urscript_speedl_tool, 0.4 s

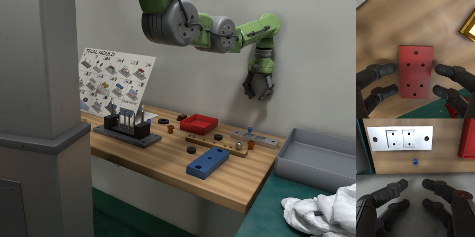R 323 231 1038, 5 99 9, -86 -1 52, 21, tips 18 -19 147, 18 18 146, -18 19 147, -18 -18 146. L -468 360 1052, 0 100 0, 44 0 -90, 54, tips 18 35 135, 18 -35 135, -18 -35 134, -18 35 135. Base. Camera 388, 2 32 95, 100 -7 0

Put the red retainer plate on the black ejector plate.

speedl(in_tool([0.001, 0.001, -0.001, 0.00, 0.00, 0.00]), a=5) # right
rq_move(211) # right
set_thumb([0.000, 0.000, 0.000]) # right
set_index([0.000, 0.000, 0.000]) # right
set_middle([0.000, 0.000, 0.000]) # right
set_ring([0.000, 0.000, 0.000]) # right
speedl(in_tool([-0.002, -0.001, 0.045, 0.00, 0.00, 0.00]), a=5) # left
rq_move(145) # left
set_thumb([0.000, 0.000, 0.000]) # left
set_index([0.000, 0.000, 0.000]) # left
set_middle([0.000, 0.000, 0.000]) # left
set_ring([0.000, 0.000, 0.000]) # left
set_base([0.000, 0.000, 0.000])
